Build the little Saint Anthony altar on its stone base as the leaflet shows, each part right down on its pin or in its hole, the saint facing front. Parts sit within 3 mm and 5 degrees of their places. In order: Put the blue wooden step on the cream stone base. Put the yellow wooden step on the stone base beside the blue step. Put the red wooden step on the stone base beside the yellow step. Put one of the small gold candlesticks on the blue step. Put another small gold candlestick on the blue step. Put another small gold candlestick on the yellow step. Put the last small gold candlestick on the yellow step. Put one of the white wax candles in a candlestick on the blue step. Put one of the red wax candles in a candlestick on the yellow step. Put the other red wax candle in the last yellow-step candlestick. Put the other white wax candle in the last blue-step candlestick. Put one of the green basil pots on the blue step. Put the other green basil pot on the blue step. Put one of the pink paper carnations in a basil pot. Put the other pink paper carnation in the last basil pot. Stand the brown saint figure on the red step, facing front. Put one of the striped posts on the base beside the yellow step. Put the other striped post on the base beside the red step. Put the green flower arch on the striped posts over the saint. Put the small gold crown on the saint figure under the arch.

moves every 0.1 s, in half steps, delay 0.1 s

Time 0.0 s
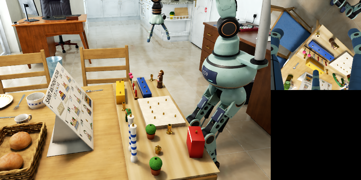C527 R532588610500600500533500406142t500418647i571541647m429541647e603479587

hold
B501501500
B502504498
B504509497
B507514495
B510518494
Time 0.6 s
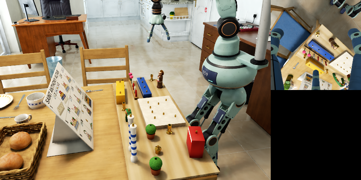C527 R532588609500600500533500406142t500418647i571541647m429541647e603479585

B512521492
B513525491
B515528489
B516531489
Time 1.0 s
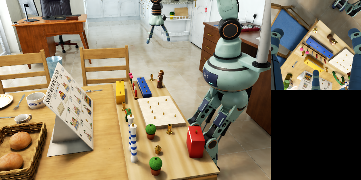C527 R531588600500600500530500405142t500418647i571541647m429541647e601479575

B517533488
B518535487
B519536487
B520537487
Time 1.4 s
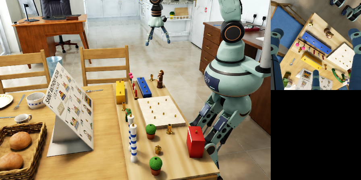C527 R529588588500600500527500404142t500418647i571541647m429541647e599479560

B520537486
B520537486
B520536487
B519535487
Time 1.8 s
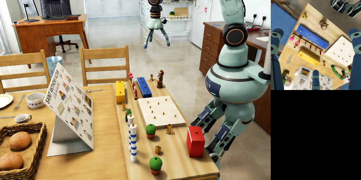C527 R527588574500600500523500403142t500418647i571541647m429541647e595479544

B518533488
B516530489
B515528490
B513525491
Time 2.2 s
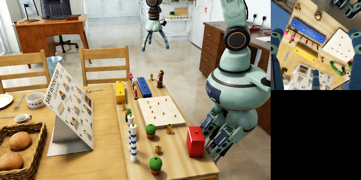C527 R524588561500600500519500402142t500418647i571541647m429541647e590479529

B511522492
B509517493
B507513495
B505509497
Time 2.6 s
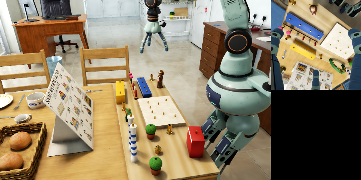C527 R521588553500600501517501401142t500418647i571541647m429541647e587479519

hold
hold
hold
hold
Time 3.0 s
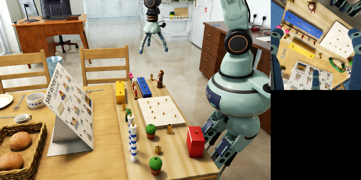C527 R521588551500600501516501401142t500418647i571541647m429541647e587479517

hold
hold
hold
R500498500500502500500t500501500i499500500m501500500
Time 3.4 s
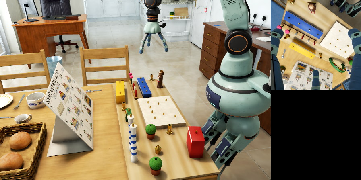C527 R521588551500600500516500401142t500418647i571541647m429541647e587479517

R496492501500510500500t500512500i490494500m510494500
R493490504501520499500
R487508507500528497500t500510499i491495499m509495499
R486532508500532497500t500507499i491495499m509495499
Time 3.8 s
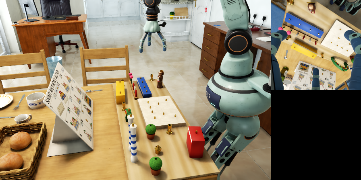C527 R520587552500600501509501400128t500428647i562536647m438536647e586480517

R486544508500534497500t500506500i490495500m510494500
R484544507503534497500t500505500i490494500m510494500
R486546506503536497500t500506500i490494500m510494500
R487546507501536499500t500507500i496497500m504498500
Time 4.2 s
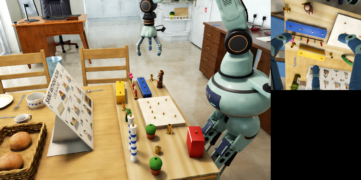C527 R517595554503600501483501401106t500436647i551530647m449530647e579483520

R489546506501536499500t500508500i496498500m504498500
R487546507503536497500t500509500
R487546507503536497500t500504500i489493499m511493499
R487546507501536499500i499499500m501499500
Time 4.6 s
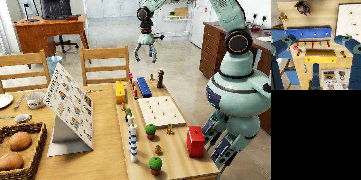C527 R514605555505600501457503410090t500446646i545526647m455526647e571488523

R489544506501536499500i499500500m501500500
R487544507503536497500t500502500i504502500m496503500
R487546507503536497500
R489546506504534499500i502501500m498501500
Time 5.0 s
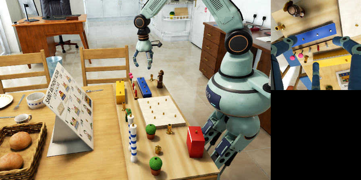C527 R512615557507600501434506425084t500447647i542524646m458525646e564494527

R489546506504534499500
R487546504504536499500
R489546506504536499500
R489546506504536499500
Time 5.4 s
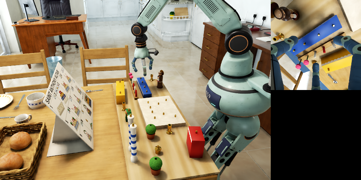C527 R509626558510600501416509446086t500449647i544525646m456526646e557500529

R492548506504536496500
R493548504506536497500
R494544503504534499500
R496538501504528499500
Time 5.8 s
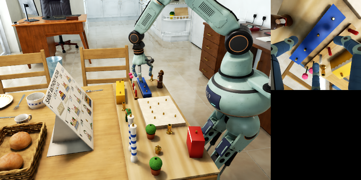C527 R507636559512599502405512471086t500449647i544525646m456526646e551508532

R499524501503516500500
hold
hold
R500500500500500500500
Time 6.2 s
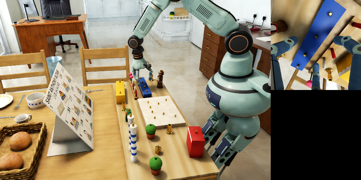C527 R507641559513599502402513485086t500449647i544525646m456526646e548512533

R500500500
R500502500
R501518501
R503538503
R500548503
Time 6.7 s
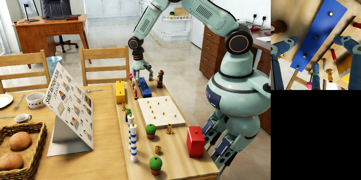C527 R507643559513599502402513485086t500449647i544525646m456526646e547513533

R499548501
R500538500
R500526500
R500514500
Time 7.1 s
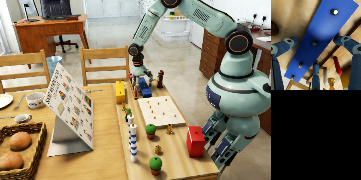C527 R507653560513599502402513485086t500449647i544525646m456526646e543519535

hold
hold
hold
Rt500505500i495498500m504497500
hold
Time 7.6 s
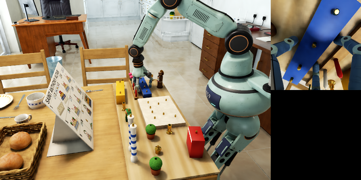C527 R507654560513599502402513485086t500449647i544525646m456526646e543521535

Rt500505500i496497500m504497500
Rt500505500i496497500m504498500
Rt500505500i496497500m504498500
Rt500501500i496498500m504498500
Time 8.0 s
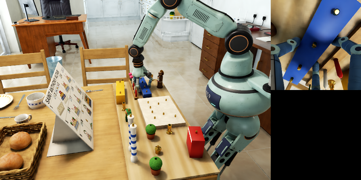C527 R507654560513599502402513485073t500456647i539522646m461522646e543521535

Rt500499500i496498500m504498500
Ri496497500m504498500
Ri496497500m504498500
Ri496497500m504497500
Ri496497500m504497500
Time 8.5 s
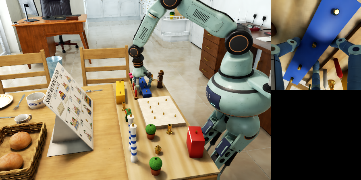C527 R507654560513599502402513485067t500455647i534520647m466520647e543521535

Ri496497500m504497500
Ri496497500m504497500
Ri496497500m504497500
Rt500501500i501500500m504497500
Rt500501500i501500500m505497500
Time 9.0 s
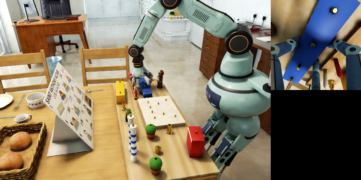C527 R507654560513599502402513485061t500453647i529517647m471518647e543521535

Rt500501500m505497500
Rm505496500
Rt500501500m505496500
R500500500501500499500t500501500m505495499
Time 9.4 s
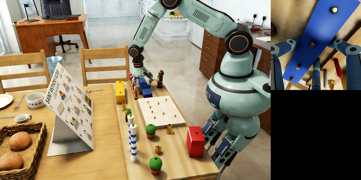C527 R507654560513599502402513485059t500453647i530518647m475516648e543521535

Rt500501500m506495499
Rt500501500m506495499
Rt500502499i498499499m503497498
Rt500507499i493496498m505495497
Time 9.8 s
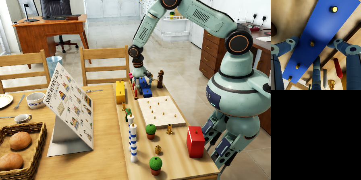C527 R507654560513599503402514485057t500451647i530517647m479515648e543521535

Rt500511499i489494497m508492496
Rt500510499
R501488499t500511499i495496499
R501468496501500501500t500509499i499496499m505492497
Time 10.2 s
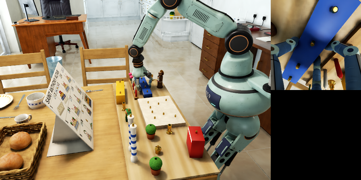C527 R507654560514599502402514485049t500453647i522515645m482514646e543521535

R508450483i501495499m503491497
R518440465500500503500
R528446443500500503500
R540460424503500503500m501490498
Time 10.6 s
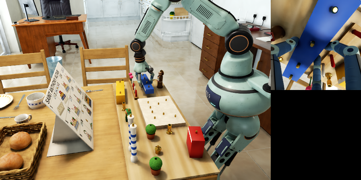C527 R509643554511599503402512485048t500452647i522514645m483514645e547512531

R545474412503500503500
R547484405503500503500
R547490405501500501500i502495500m500490498
R548492407501500501500
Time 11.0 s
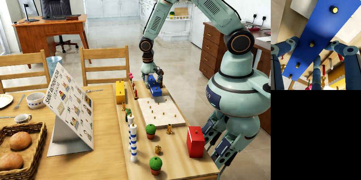C527 R519639535509599506402509485048t500452647i522514645m483513646e554501520

R548492407500502503500
R548494407500500503500
R547494408501500501500
R547494405503500503500
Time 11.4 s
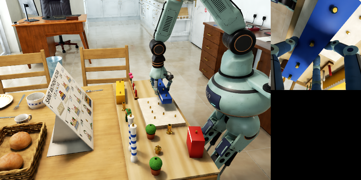C527 R528637517506600507401507485049t500451647i523514645m482512646e559495509

R544502411
R540514421500500503500
R530524442
R516530467
